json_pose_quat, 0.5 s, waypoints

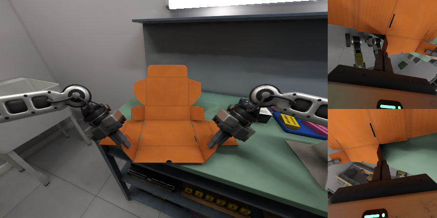R 371 -170 920, -14 51 -85, -10 -86 -50, 2. L 372 133 919, -14 -51 -85, 9 -86 50, 2. Base. Head 0 34. Camera 128 0 1240, 82 0 -57, 0 -100 0
{"right": {"position": [0.371, -0.170, 0.920], "rotation": [0.264, -0.961, 0.031, 0.079], "gripper": 0.002}, "left": {"position": [0.372, 0.133, 0.919], "rotation": [0.264, 0.961, 0.022, -0.080], "gripper": 0.002}, "base": [0.000, 0.000, 0.000], "head": [-0.002, 0.602]}

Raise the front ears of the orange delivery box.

{"right": {"position": [0.399, -0.188, 0.918], "rotation": [0.391, -0.856, 0.246, 0.234], "gripper": 0.000}, "left": {"position": [0.399, 0.151, 0.917], "rotation": [0.390, 0.858, 0.237, -0.236], "gripper": 0.000}, "head": [0.000, 0.599]}
